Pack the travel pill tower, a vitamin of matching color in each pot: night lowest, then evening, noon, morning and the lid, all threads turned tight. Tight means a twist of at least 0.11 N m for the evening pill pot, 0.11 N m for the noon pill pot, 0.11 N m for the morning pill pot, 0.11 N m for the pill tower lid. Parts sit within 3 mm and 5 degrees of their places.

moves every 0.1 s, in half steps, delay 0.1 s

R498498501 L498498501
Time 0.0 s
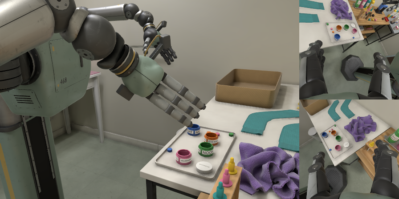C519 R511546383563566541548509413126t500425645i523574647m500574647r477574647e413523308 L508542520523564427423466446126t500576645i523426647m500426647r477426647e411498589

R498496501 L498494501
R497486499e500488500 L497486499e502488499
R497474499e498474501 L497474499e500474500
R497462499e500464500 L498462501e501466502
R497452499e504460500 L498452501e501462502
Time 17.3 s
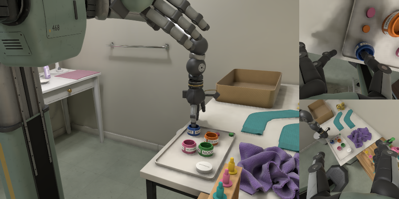C519 R511506382562566541548509413126t500425645i523574647m500574647r477574647e412483308 L543609489500600500467500406064t500541645i523397629m500460646r477397629e511499544

L497500499
L499500496
L498500494
L498500494
L496500495
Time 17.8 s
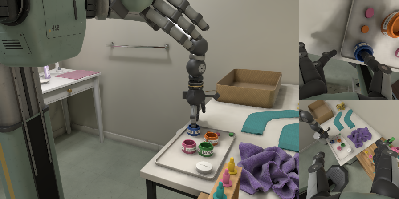C519 R511507382562566541548509413126t500425645i523574647m500574647r477574647e412483308 L543609487500600500467500406064t500542645i523397629m500460646r477397629e511499544

L497498497
hold
L498492501
L498484501
L498476501
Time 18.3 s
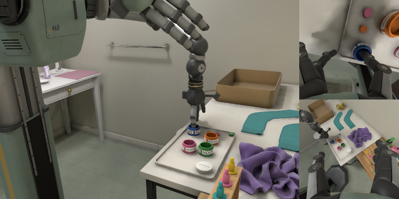C519 R511506382562566541548509413126t500425645i523574647m500574647r477574647e412483308 L542607487500600500467500406064t500542645i523397629m500460646r477397629e511499544

L497474499
L493478488
L488488473
L484494463
L481496462
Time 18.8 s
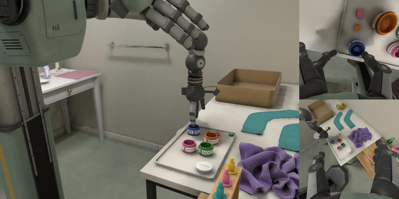C519 R511506383563566541548509413126t500425645i523574647m500574647r477574647e412483308 L541603482500600500467500406064t500542645i523397629m500460646r477397629e513497541

L487498477
hold
hold
L499498503
hold
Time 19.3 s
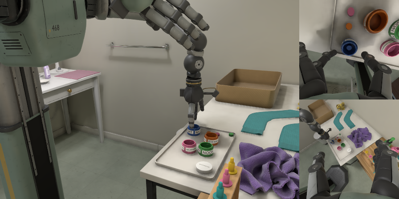C519 R511506383563566541548509413126t500425645i523574647m500574647r477574647e412483308 L539603479500600500467500406064t500542645i523397629m500460646r477397629e513498539

hold
hold
L500498500500476500500t500503500m500496500
L503498497500450500500t500505500m500495500
L505500492498422501500
L508500486498400501500
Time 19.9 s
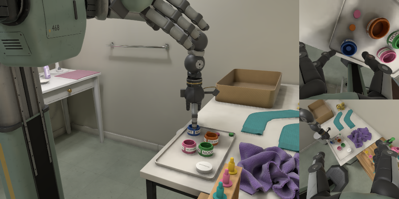C519 R511506382563566541548509413126t500425645i523574647m500574647r477574647e412483308 L540603477500600500502500400071t500545645i523397629m500456646r477397629e513500539

L511498483498390501500e505516479
L513498478498388501500
L515498477499390503500
L513500478499390503500e506514470
L513498478500388500500e509502467
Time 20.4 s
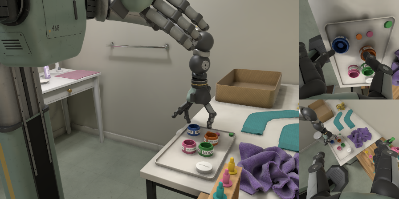C519 R511506382563566541548509413126t500425645i523574647m500574647r477574647e412483308 L544603471499600500587500451073t500546645i523397629m500456646r477397629e514504533

L515498477500386500500e509500467
L515498477498388501500e509500467
L512498476498388501500e505508468
L513498478498390501500e507500467
L513500478498388501500e505504468
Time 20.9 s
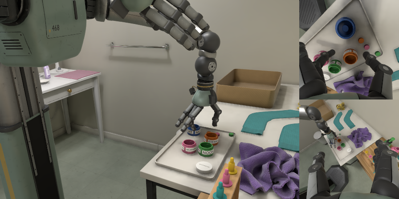C519 R511507382563566541548509413126t500425645i523574647m500574647r477574647e412483308 L548603465500600500586500552073t500546645i523397629m500456646r477397629e516504525

L515498477498388501500e506500466
L513500478498386501500e504504466
L513498482498388501500e502506471
L508498486498394501500e502506476
L505498492498412501500e501508480
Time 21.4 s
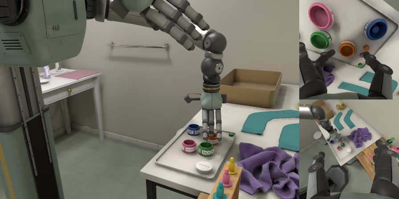C519 R511506382563566541548509413126t500425645i523574647m500574647r477574647e412483308 L552603459500600500498500600073t500546645i523397629m500456646r477397629e517505518

L503498497500436500500e500508487
L500498500500466500500
hold
L498498501500498500500
hold
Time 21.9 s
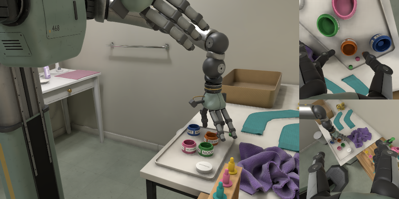C519 R511506382563566541548509413126t500425645i523574647m500574647r477574647e412483308 L553603458500600501468500595073t500546645i523397629m500456646r477397629e517506517

hold
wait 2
L497510503t500496500m500504500
L497522503t500495500m500505500
L497528503t500495500m500505500
L499524503t500495500m500505500
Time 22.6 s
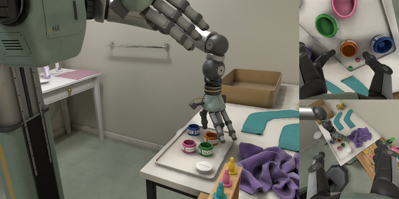C519 R511506382563566541548509413126t500425645i523574647m500574647r477574647e412483308 L552606458500600501468500595067t500543645i523397629m500459646r477397629e516508516

L499518503t500495500m500505500
L498512501t500495500m500505500
Lt500495500m500505500
L497500503t500495500m500505500
Lt500495500m500505500
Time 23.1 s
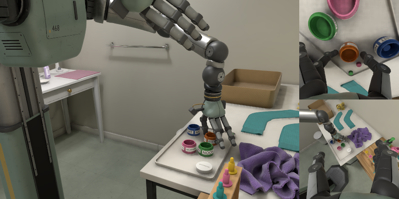C519 R511507382563566541548509413126t500425645i523574647m500574647r477574647e412483308 L552610458500600501468499595055t500537645i523397629m500465646r477397629e516510515

Lt500495500m500505500
Lt500495500m500505500
Li500501501m500506499r500501501
Lt500487497i500505504m500521494r500505504
L499496503498496501500t500478493i500506505m500534487r500506505
L495482508498480501500t500474491i500506505m500538484r500506505
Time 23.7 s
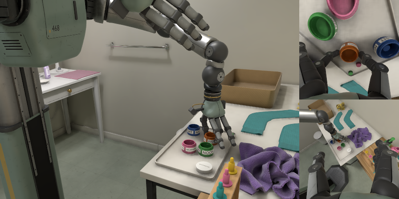C519 R511507382563566541548509413126t500425645i523574647m500574647r477574647e412483308 L552610458500600500468500595046t500533645i523400631m500470646r477400631e516510515

L489466517500460500500t500473491i500506505m500538484r500506505
L482448530500434500500i500506505r500506505e504462539
L471444543498416501500i500507505r500507505e508434550
L465458556498408501500i500507504r500507504e500446562
L460484564499406503500i500507504r500507504e489478566
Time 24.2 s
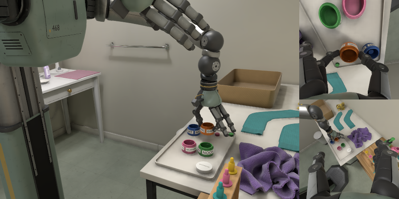C519 R511507382562566541548509413126t500425645i523574647m500574647r477574647e412483308 L548599465501600500423500563044t500532644i523408638m500470646r477408638e516500528

L462498559499404503500i500507504r500507504e482504560
L470504550498408501500i500507504r500507504e482512549
L479508536498424501500i500507504r500507504
L486510520501446502500
L493506509501470502500
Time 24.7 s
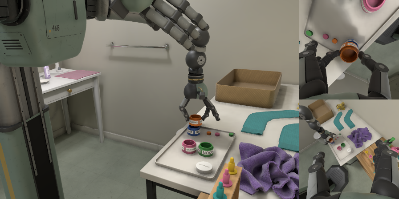C519 R511506383562566541548509413126t500425645i523574647m500574647r477574647e412483308 L540600478500600500401500489044t500532644i523419644m500470646r477419644e512502541

hold
hold
hold
hold
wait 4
L496502500
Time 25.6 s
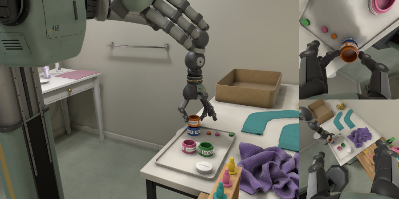C519 R511506382563566541548509413126t500425645i523574647m500574647r477574647e412483308 L540600479500600500402500481044t500532644i523420645m500470646r477420645e512503541

L495506498
L496508500
L498506501
L500508500499500498500
L500508500499504498500
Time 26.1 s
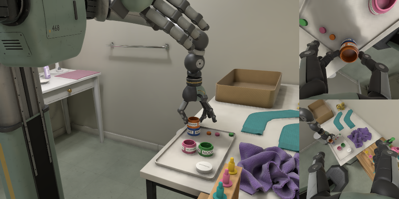C519 R511506382563566541548509413126t500425645i523574647m500574647r477574647e412483308 L539603478500600500402500481044t500532644i523420645m500470646r477420645e512504541

L498508501500526500500
L498510501500552500500
L496510501502578499500
L496510501502600499500e505488492
L496510501502608499500e507480491
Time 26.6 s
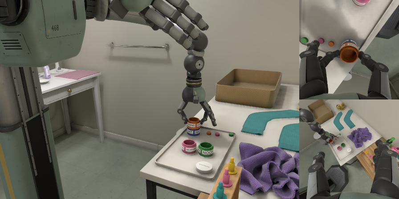C519 R511506382563566541548509413126t500425645i523574647m500574647r477574647e412483309 L539603478500600500406500535044t500531644i523420645m500470646r477420645e513502540

L496510501502612499500e507484489
L496510501500610500500e505486492
L494510502500612500500e505484492
L494510500502612499500e507482489
L494510500502610499500e506486487
